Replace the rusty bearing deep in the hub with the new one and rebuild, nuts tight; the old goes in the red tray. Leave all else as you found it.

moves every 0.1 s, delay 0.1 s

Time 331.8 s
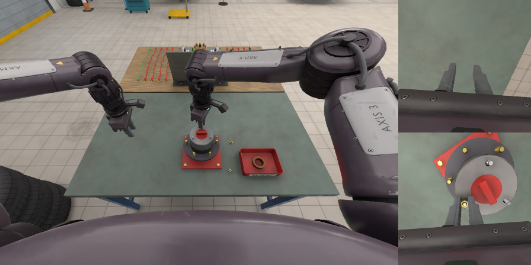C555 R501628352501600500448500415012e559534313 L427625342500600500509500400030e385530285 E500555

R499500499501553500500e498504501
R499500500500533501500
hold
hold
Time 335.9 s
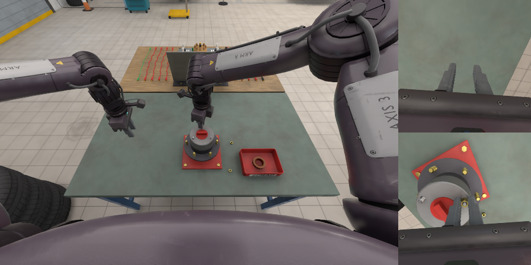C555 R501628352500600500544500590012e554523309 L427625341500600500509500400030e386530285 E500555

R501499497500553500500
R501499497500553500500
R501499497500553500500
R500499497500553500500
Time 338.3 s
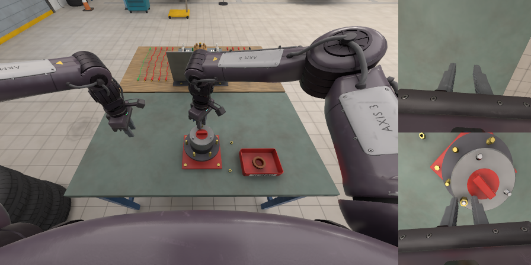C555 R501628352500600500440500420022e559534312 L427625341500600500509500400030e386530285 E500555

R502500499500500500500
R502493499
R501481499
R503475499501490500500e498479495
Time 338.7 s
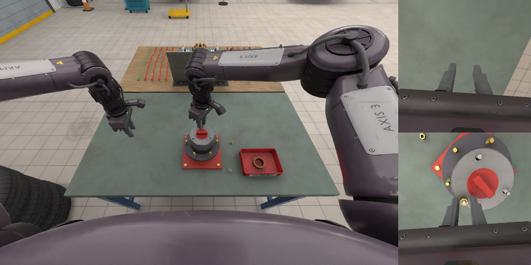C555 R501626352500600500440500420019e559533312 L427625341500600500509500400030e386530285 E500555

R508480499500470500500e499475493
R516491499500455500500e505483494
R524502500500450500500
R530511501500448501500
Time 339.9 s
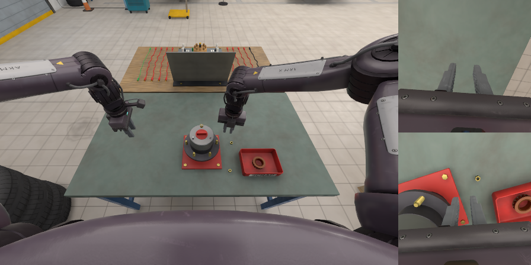C555 R535643354500600499599500490019e580534308 L427626342500600500509500400030e385530285 E500555

R522538500500452500500e507528501
R515533499501460500500e500524502
R507524499501472500500e498518502 Le502500503
R503514499501484500500e498511502
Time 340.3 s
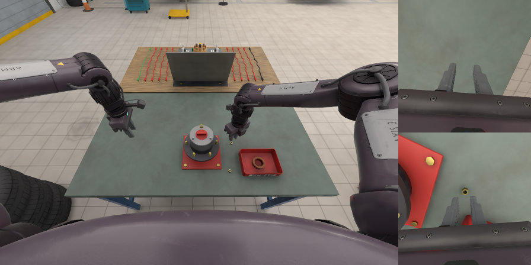C555 R543660354500600500585500553019e584546308 L427626342500600500509500400030e385531285 E500555

R501506499500493500500e497507502
hold
hold
hold
R500509498500501500500
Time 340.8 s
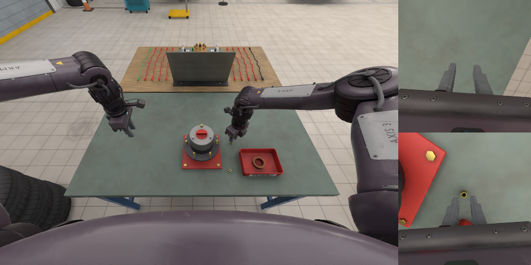C555 R544661354500600500579500561019e584548308 L427625342500600500509500400030e385530285 E500555

R499518498
R499519499
R500514500
R501507499
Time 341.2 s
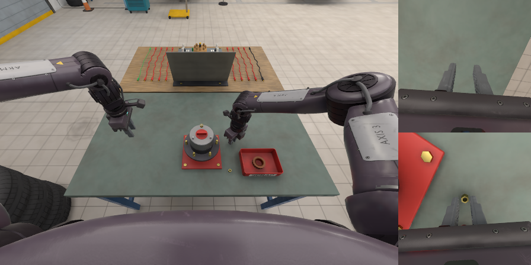C555 R543667354500600500580500560019e582552309 L427625342500600500509500400030e385530285 E500555

hold
hold
R500499499500500500481
hold
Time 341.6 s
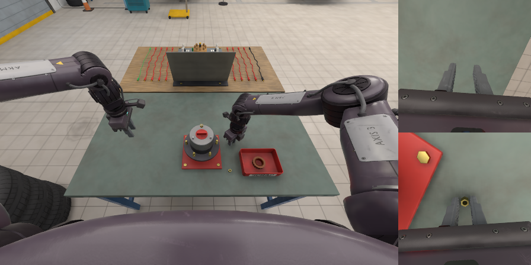C555 R543669354500600500580500560019e581553309 L427625342500600500509500400030e385530285 E500555

hold
hold
hold
hold
R501488499
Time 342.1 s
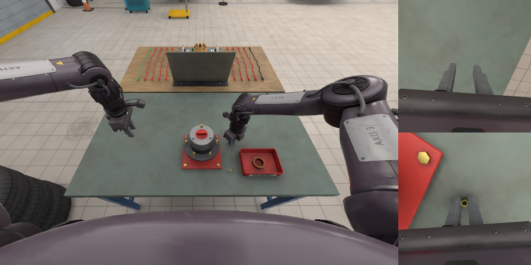C555 R543669354500600500580500560012e581553309 L427625342500600500509500400030e385530285 E500555

R500474499500497501500
R497459497500489501500
R492449495500481500500
R483445493500474500500e501472497
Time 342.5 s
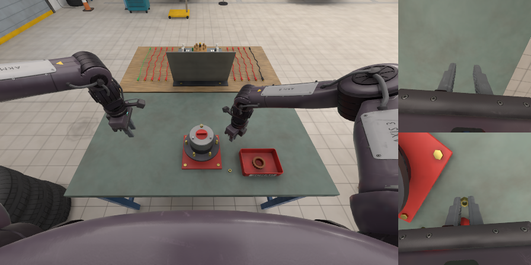C555 R542656353500600500572500569012e584546308 L427625341500600500509500400030e385530285 E500555

R475446490500469500500
R467450487499466500500
R461454485499464500500
R456460484500462500500
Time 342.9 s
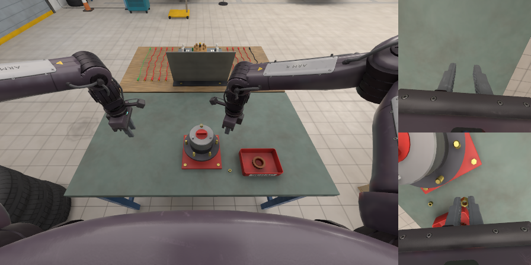C555 R529633349500600500532500595012e583532307 L427625342500600500509500400030e385530285 E500555

R452465482500460500500
R449471480500457500500
R448477480500455500500
R451486482500453500500
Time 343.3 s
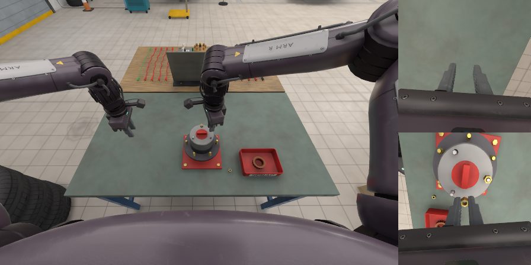C555 R508619342500600500469500595012e570521307 L427625342500600500509500400030e386530285 E500555

R459493484500454500500
R474500489500464501500
R488505494499476501500
R498504498500487501500
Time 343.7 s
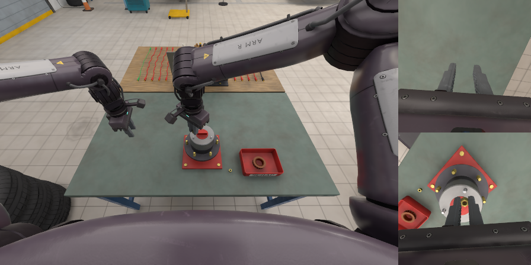C555 R493617336500600500420500560012e556516307 L427625342500600500509500400030e386530285 E500555

hold
R502499499500500500500
hold
R500499499
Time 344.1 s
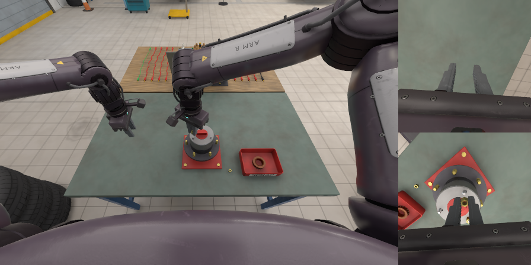C555 R492618336500600500416500554012e554516306 L427625342500600500509500400030e386530285 E500555

R501500499
R501504499
R501509499
R501511498
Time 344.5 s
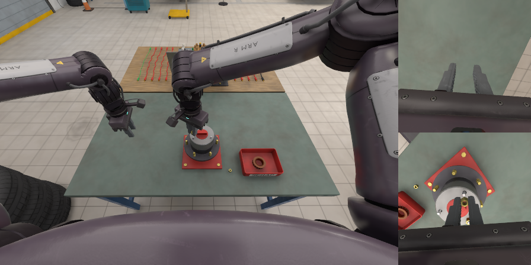C555 R492619336500600500416500554012e554516307 L427625342500600500509500400030e386530285 E500555

R501511498
R501511498
R501511499
R502510499
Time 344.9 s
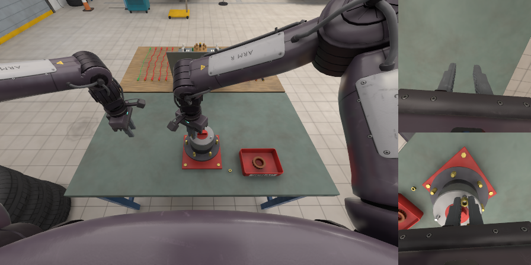C555 R492625336500600500416500554012e553519308 L427625342500600500509500400030e386530285 E500555

R502509499500504500500
R502509499500523500500
R502510499500544500500
R502509498500553501500
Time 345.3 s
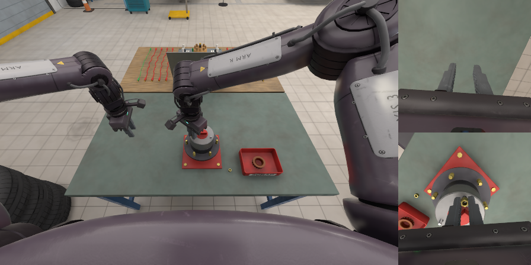C555 R492625337500600501432500573012e553522310 L427625342500600500509500400030e386531286 E500555

R501509498500555501500
R501509497499555500500e503519506
R500508498500555500500e502517505
R500500499501555500500e504513503
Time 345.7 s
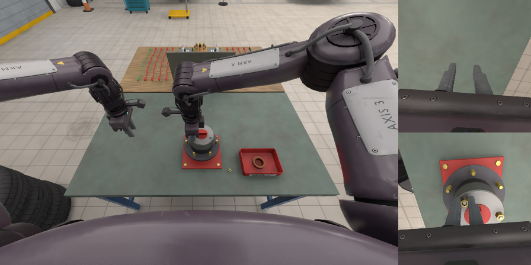C555 R492628336500600500507500600012e556529312 L427626342500600500509500400030e386531285 E500555

R500500498501555500500e501508502
R500500498501555500500e500504501
R500500498500555500500e498500500
R500500498500554500500e498501500
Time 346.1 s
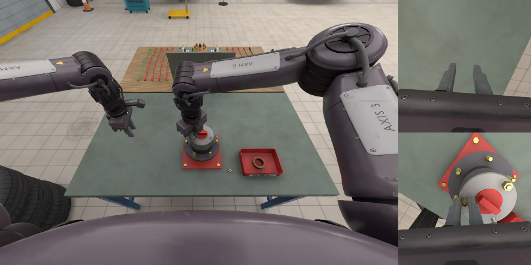C555 R492628336500600500579500561012e557532312 L427625342500600500509500400030e386530285 E500555

R500500498501554500500e498500500
R500500498500555500500
R500500498500555500500e498503501
R500500498500555500500e496498500
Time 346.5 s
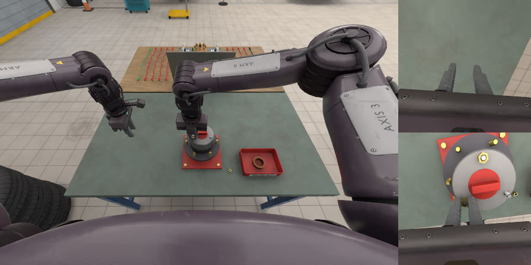C555 R492628336500600500598500483012e558533312 L427625342500600500509500400030e386530285 E500555

R500500498500554500500e497500500
R500500498500554500500e497501500
R500500498500555500500e497501500
R500500498500555500500e496499500
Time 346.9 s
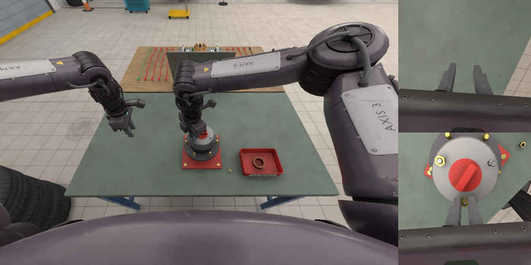C555 R492628336500600500554500416012e558532312 L427625342500600500509500400030e386530285 E500555

R500500498500554500500
R500500498500554500500e497503501
R500500499500555500500e496500500
R500500499500555500500e496500500
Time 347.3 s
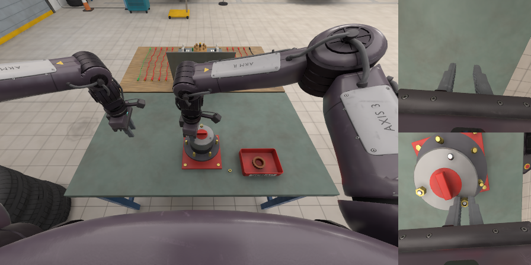C555 R492628336500600500474500403012e558533312 L427625342500600500509500400030e386530285 E500555

R500500499500555500500e498504501
R500500499500554500500e497503501
R500500499500551500500
R500500499500532500500e499505501
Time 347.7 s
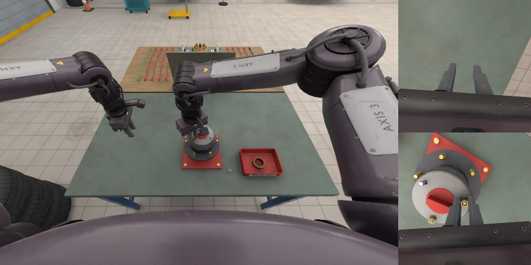C555 R492628336500600500412500453012e558533313 L427625342500600500509500400030e386531285 E500555

R500500499500511500500
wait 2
R500500499500499500510
R500500499500499500507
hold
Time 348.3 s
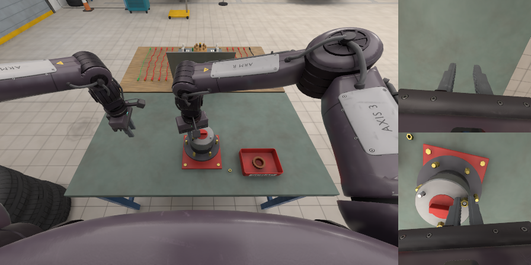C555 R492628336500600500404500471012e558534313 L427625342500600500509500400030e386530285 E500555

hold
hold
hold
R501498498500496501500
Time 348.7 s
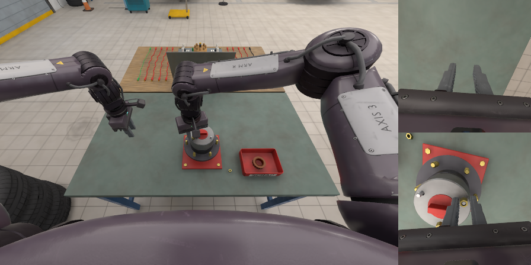C555 R492628336500600500404500471019e558534313 L427625342500600500509500400030e386530285 E500555

R501498498500476501500
R501499499500454500500
R501499499500444500500e491484496
R501499499500443500500
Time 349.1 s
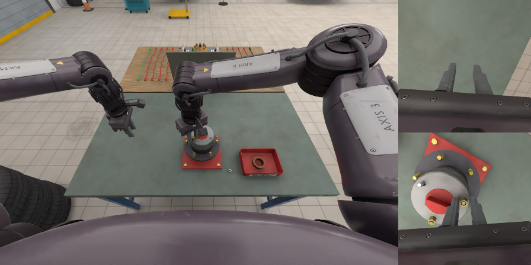C555 R492628336500600500421500439019e557532312 L427625342500600500509500400030e386530285 E500555

R501499499500443500500
R501499499500443500500e491484495
R501499499500443501500
R502499499500442501500
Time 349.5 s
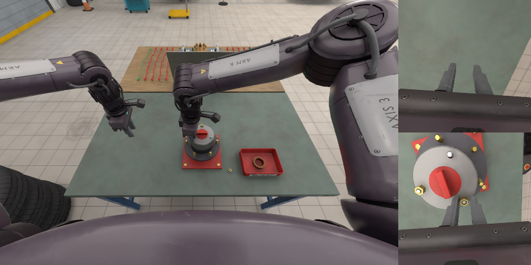C555 R492628336500600500495500400019e554524310 L427625342500600500509500400030e386530285 E500555

R501499498500442500500e488485493
R501499499500443500500
R501499499500443500500e486485492
R501499499500443500500
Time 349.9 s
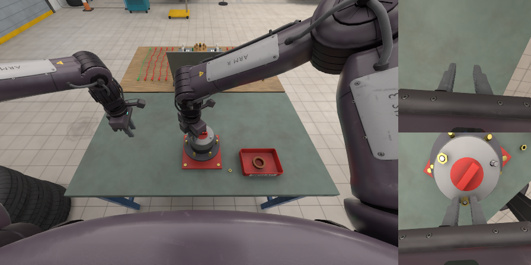C555 R492628336500600500574500433019e550517307 L427625342500600500509500400030e386530285 E500555

R501499499500443500500e493494496
R501499499500443501500e499501500
R502500499500443501500e500502501
R502499499500443500500e499503502
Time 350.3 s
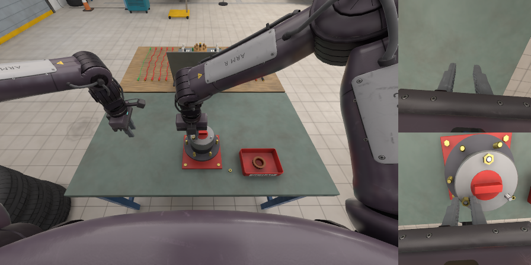C555 R492628336500600500599500513019e547513305 L427625342500600500509500400030e386530285 E500555

R501499499500442500500e497502501
R500499499500442500500e497501500
R501499499500443500500e499502501
R501499499500443501500e499502501
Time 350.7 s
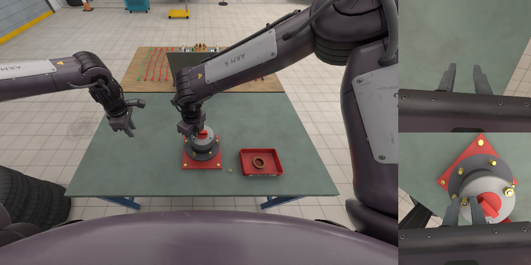C555 R492628336500600500554500584019e547513305 L427625342500600500509500400030e386530285 E500555

R501499499499443501500e499502501
R501499499500442500500e497501500
R501499499500442500500e497501500
R501500498500447500481e499504502
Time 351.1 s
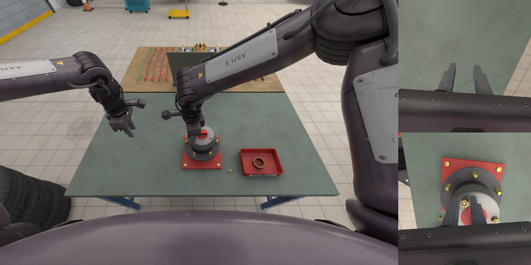C555 R492627336500600500470500595019e547513305 L427625342500600500509500400030e386530285 E500555

R501499499500467500500
hold
hold
R501500499
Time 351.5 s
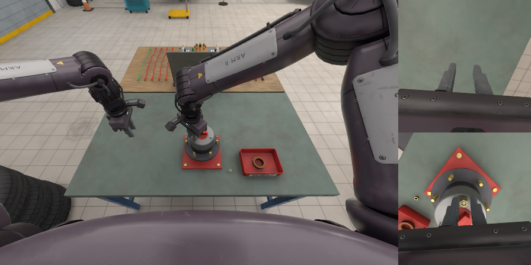C555 R492627336500600500427500568014e547513305 L427625342500600500509500400030e386530285 E500555

hold
R500500499500504500500
R500500499500524500500
R500500499501546500500
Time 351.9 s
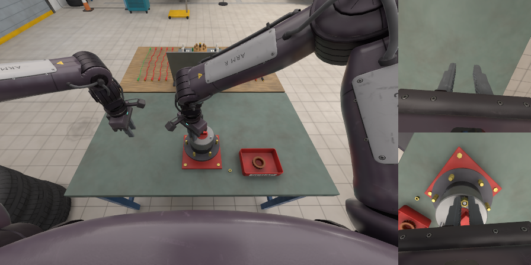C555 R492627336500600500429501570012e547513305 L427625342500600500509500400030e386530285 E500555

R500500499501556500500
R501500499500558500500
R501500499500558501500
R501500499501558500500
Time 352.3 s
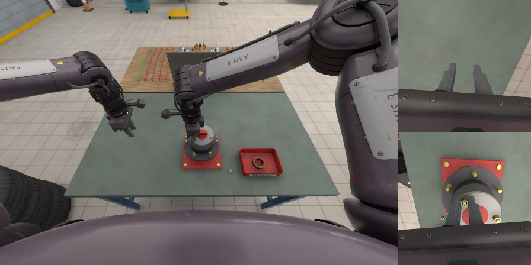C555 R492627336500600500497500600012e551520308 L427625342500600500509500400030e386530285 E500555

R500500498501557500500
R500500498501557500500
R500500498500557500500
R500500498500557500500
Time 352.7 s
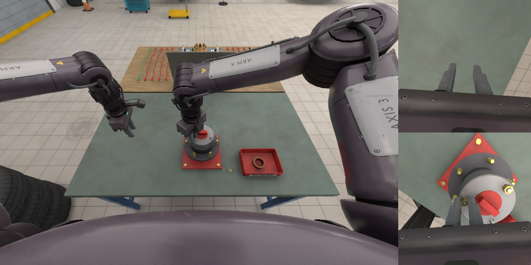C555 R492627336500600500575500566012e555527311 L427625342500600500509500400030e386530285 E500555

R500500498500557500500e503513503
R500500498500557500500e500504501
R500500498501558500500e498500500
R500500498501558500500e498503501
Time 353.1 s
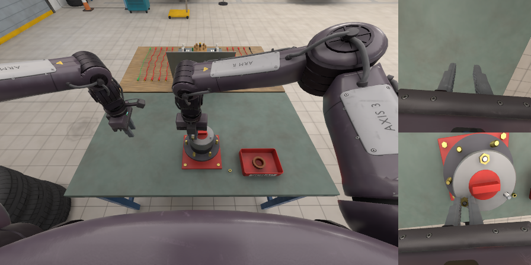C555 R492627336500600500599500486012e557532312 L427625342500600500509500400030e386530285 E500555

R500500498500557500500e498500500
R499500498500557500500e498501500
R499500498500557500500e497501500
R499500498500557500500e498503501
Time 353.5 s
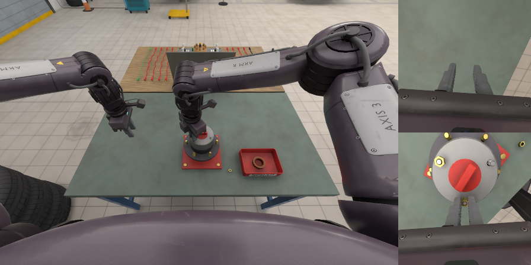C555 R492627336500600500552500415012e557532312 L427625342500600500509500400030e386530285 E500555

R499500498500557500500e498500500
R499500498500557500500e498499500
R499500499501557500500e499503501
R499500499501558500500e498500500
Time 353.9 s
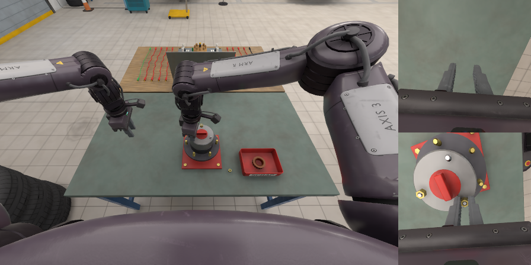C555 R492628336500600500468500405012e557532312 L427625342500600500509500400030e386530285 E500555

R499500499501558500500
R499500499500553500500e501510502
R499500499500533501500
hold
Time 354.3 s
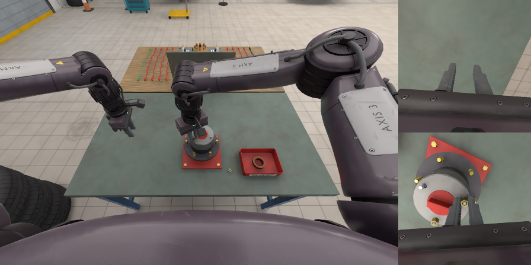C555 R492628336501600500408501461012e557534313 L427625342500600500509500400030e386530285 E500555

hold
hold
R500500499501500501510
R500500499501500501507
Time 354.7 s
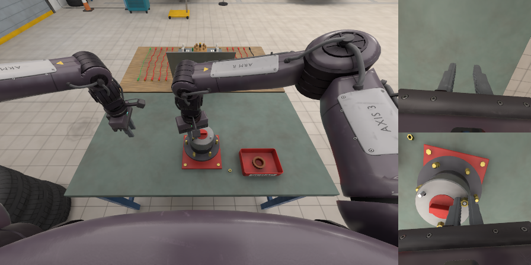C555 R492628336501600500404500471012e558535313 L427625342500600500509500400030e386530285 E500555

hold
hold
hold
R501499499
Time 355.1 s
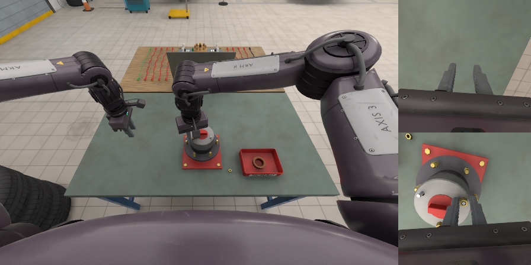C555 R492628336500600500404500471019e558535313 L427625342500600500509500400030e386530285 E500555

R501499499500487500500
R501499499500464500500
R501499499500448500500e493486497
R501499499500443500500
